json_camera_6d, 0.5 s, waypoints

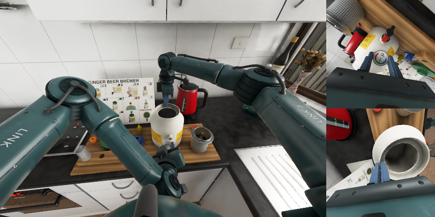R 14 -27 565, -2 77 63, 11 63 -77, 5. L 18 163 455, 7 -12 99, -91 39 12, 41. Base. Camera 535, 0 -80 -61
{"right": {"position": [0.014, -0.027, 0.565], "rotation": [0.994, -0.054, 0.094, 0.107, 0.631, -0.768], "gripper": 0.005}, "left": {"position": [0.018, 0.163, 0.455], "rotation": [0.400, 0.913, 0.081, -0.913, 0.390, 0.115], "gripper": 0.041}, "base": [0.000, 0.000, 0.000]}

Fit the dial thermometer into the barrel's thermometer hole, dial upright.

{"right": {"position": [0.014, -0.012, 0.578], "rotation": [0.994, -0.058, 0.091, 0.107, 0.629, -0.770], "gripper": 0.000}, "left": {"position": [0.036, 0.157, 0.465], "rotation": [0.394, 0.917, 0.067, -0.917, 0.387, 0.095], "gripper": 0.029}, "base": [0.000, 0.000, 0.000]}
